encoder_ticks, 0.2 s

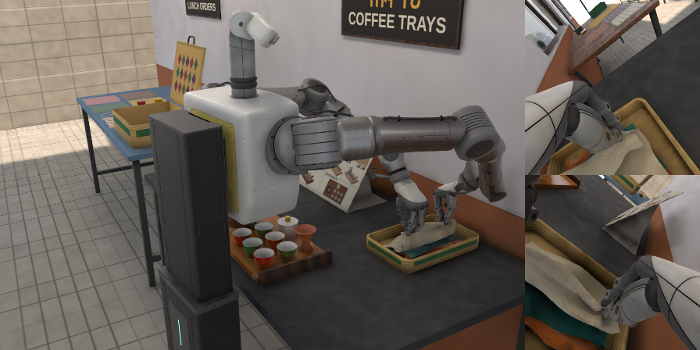R joints 84 36 -127 59 2 40 75, 712 -115 77, 1 -1 -100, 7 100 -1, 0, tips 17 42 135, 26 55 136, 6 55 136, -11 46 60. L joints 83 26 -104 79 -55 27 130, 539 -121 96, 1 0 -100, 7 100 0, 0, tips 18 -45 134, 25 -56 136, 6 -54 134, -11 -46 60. Torso joints 783. Base. Camera -579 -1065 828, 50 79 -36, 83 -55 -4
3007,2462,601,2724,2066,2504,2906,0,17,42,135,26,55,136,6,55,136,-11,46,60,2995,2341,867,2945,1422,2360,3522,0,18,-45,134,25,-56,136,6,-54,134,-11,-46,60,783,0,0,2048

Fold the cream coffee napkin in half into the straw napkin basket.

3001,2464,602,2720,2066,2505,2901,0,20,66,126,22,43,131,6,44,130,-11,45,61,2990,2337,866,2940,1422,2358,3519,0,20,-64,126,23,-46,131,6,-48,130,-11,-46,60,783,0,0,2048
